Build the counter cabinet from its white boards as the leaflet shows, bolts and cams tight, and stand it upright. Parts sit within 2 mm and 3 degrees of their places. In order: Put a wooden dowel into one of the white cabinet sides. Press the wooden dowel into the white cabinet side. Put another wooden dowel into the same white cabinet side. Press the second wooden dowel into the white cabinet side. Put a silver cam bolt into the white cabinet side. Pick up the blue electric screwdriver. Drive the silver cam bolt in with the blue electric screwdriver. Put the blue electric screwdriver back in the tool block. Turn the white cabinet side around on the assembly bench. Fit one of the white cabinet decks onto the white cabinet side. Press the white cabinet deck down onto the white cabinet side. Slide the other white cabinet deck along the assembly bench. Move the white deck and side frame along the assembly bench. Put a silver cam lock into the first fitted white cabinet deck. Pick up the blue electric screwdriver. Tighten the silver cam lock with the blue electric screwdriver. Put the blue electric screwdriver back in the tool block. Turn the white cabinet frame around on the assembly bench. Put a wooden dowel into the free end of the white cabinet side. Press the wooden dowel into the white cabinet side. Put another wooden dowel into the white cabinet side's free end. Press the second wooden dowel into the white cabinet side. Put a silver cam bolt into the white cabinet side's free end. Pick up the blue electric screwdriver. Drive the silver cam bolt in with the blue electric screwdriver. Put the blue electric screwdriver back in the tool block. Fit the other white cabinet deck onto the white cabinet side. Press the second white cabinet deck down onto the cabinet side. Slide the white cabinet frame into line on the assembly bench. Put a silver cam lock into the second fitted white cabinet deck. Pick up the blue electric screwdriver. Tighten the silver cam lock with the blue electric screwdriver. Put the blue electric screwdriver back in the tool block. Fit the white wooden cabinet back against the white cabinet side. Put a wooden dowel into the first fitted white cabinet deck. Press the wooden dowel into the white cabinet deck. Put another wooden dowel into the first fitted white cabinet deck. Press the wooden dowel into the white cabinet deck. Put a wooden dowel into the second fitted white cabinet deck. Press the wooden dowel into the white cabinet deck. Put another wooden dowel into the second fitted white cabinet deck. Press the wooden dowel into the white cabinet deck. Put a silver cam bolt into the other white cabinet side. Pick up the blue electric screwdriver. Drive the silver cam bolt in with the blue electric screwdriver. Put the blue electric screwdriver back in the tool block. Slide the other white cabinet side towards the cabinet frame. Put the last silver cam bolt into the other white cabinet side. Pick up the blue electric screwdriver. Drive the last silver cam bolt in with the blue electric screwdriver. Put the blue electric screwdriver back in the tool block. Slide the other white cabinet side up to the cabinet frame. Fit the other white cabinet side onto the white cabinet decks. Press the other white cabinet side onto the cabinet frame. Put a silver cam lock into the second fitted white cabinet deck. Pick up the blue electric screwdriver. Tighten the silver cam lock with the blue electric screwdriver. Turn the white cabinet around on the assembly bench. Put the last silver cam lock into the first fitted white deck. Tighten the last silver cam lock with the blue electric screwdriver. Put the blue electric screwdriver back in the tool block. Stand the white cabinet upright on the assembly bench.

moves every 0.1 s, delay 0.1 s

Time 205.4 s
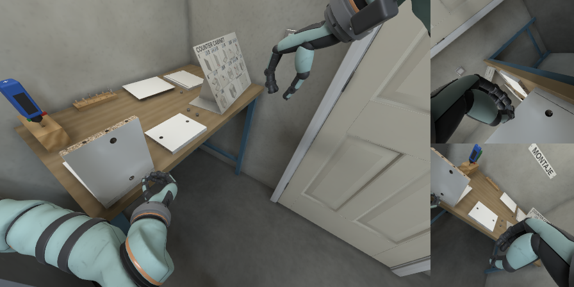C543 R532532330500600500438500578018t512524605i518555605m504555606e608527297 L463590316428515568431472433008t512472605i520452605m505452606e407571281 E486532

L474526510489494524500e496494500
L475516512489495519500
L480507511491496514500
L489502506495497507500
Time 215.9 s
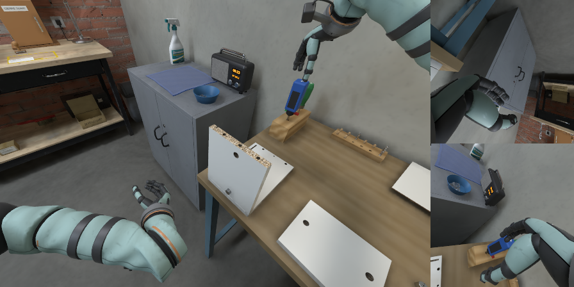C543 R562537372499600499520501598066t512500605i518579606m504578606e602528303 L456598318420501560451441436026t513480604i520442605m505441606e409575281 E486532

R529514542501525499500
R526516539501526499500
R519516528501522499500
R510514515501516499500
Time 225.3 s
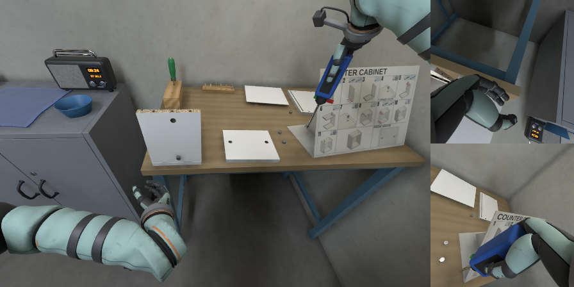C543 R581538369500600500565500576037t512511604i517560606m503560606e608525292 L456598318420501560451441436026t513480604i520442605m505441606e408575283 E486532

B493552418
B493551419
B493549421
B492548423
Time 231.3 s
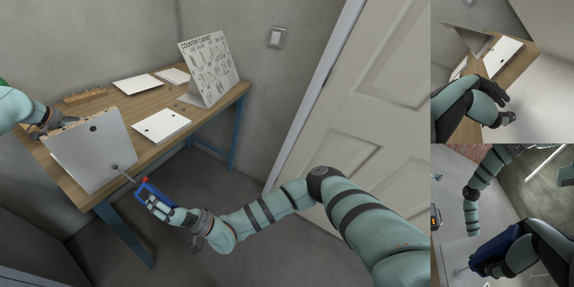C543 R467597308416496555475414456037t513510605i519559606m503560605e572582312 L404596358500600500442500418018t513476605i520445605m506446606e387559267 E486532

hold
R501498500
hold
L502497499
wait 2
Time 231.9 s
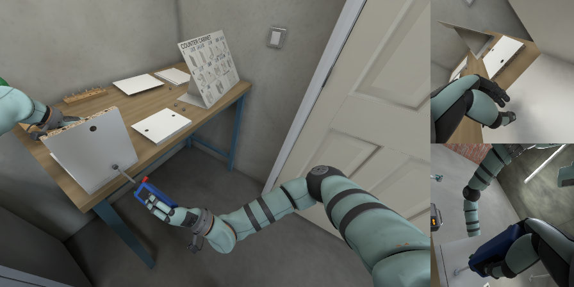C543 R467597308416496555475414456037t513510605i519559606m503560605e572582312 L404596358500600500442500418018t513476605i520445605m506446606e387559267 E486532

hold
L502508500
L503517500
L502515499
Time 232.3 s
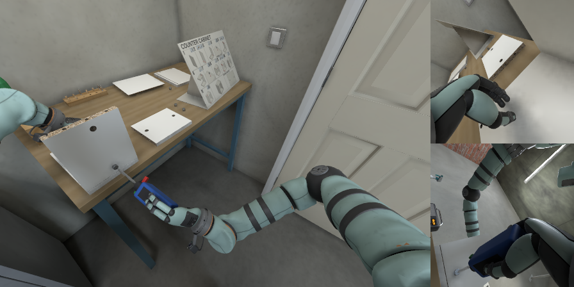C543 R467597308416496555475414456037t513510605i519559606m503560605e572582312 L404600358500600500442500418018t513476605i520445605m506446606e387561268 E486532

L501509499
R501498498 L501509498
L501512499m500499500
hold
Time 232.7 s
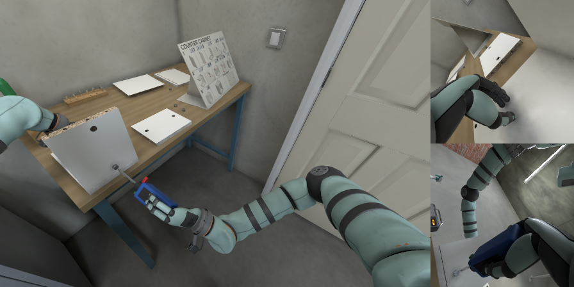C543 R467597309416496555476414456037t513510605i519559606m503560605e572583313 L404602359500600500442500418017t511475604i520445605m505446605e387562269 E486532

L499512500
hold
Lt502501501
Li500500501
hold
R499499502 Lt503501501
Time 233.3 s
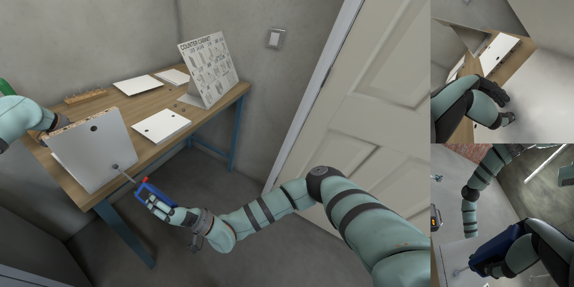C543 R467597309416496555476414456037t513510605i519559606m503560605e571583314 L404602359500600500442500418017t512476604i520446605m505446605e387562270 E486532

R499499503
hold
Li500498500
hold
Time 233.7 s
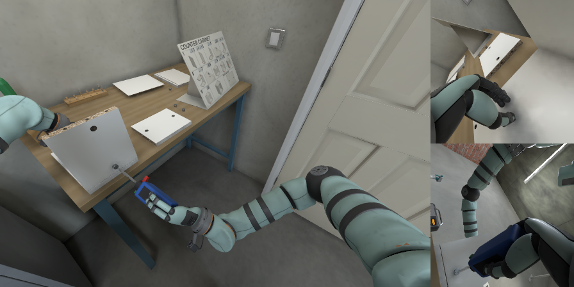C543 R467597310416496555476414456037t513510605i519559606m503560605e571583314 L404602359500600500442500418018t512476604i520446605m506445605e387562270 E486532

hold
R497499501 Lt504501501i500498501
R496500501
R496500502 Li500498501
R496499502 L500513499
R496498502
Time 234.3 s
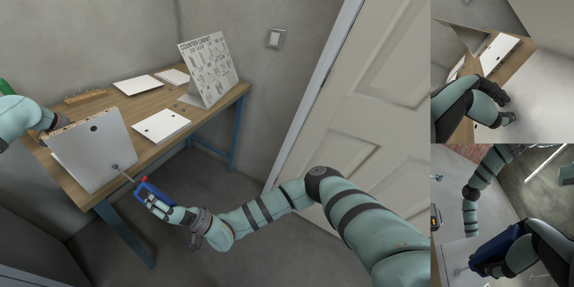C543 R466598310416496555476414456037t513510605i519559606m503560605e570583314 L404602359500600500442500418018t512476605i520446605m506445605e388562270 E486532

R496499503 Li500497500
R497499503
R496499503t499515498i498486496m501491496 Lt505501500
R496499503
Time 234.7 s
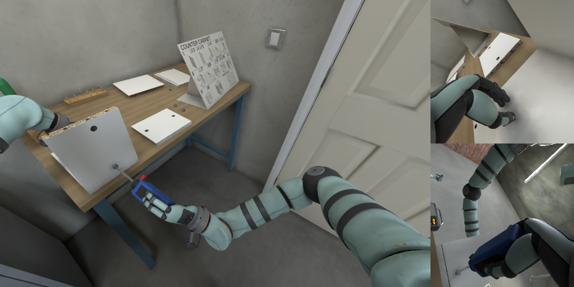C543 R464598311416496555476414456037t513510605i519559606m503560605e569583314 L404602359499600500442500418018t512476605i520445605m506445605e388562270 E486532

R496499503 Lm500501500
R496498503 Lt505501501
R496498503 Lt502498500i500499500m500501500
R495499504 Lt502495499i500501500m500502499
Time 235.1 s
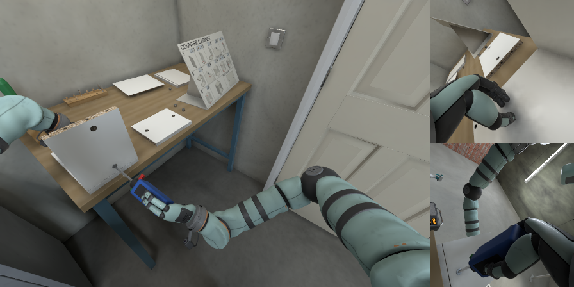C543 R463598311416496555476414456037t513510604i517559606m503559605e568583314 L404602359499600500442500418018t512476604i520445605m506446605e387562270 E486532

R494499505 Lt501495499
R493499505
R492499506
R491499506
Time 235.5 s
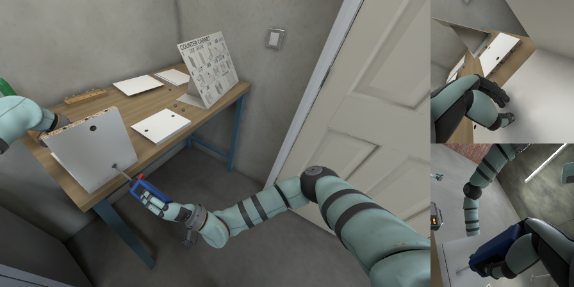C543 R462598312416496555476414456037t513510604i517559606m503559605e567584314 L403602360499600500442500418016t509476604i519446604m506447604e387562270 E486532

R491499506
hold
hold
hold
